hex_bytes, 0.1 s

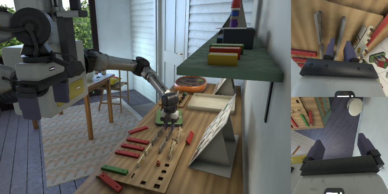R -229 189 488, 0 100 0, -27 0 -96, 94. L 125 613 1180, -1 100 1, 93 1 -36, 28. Base. Camera 690, -1 34 94, 100 2 0

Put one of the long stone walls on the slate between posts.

8008008008008008000008057FC80B800800800B2F800800800
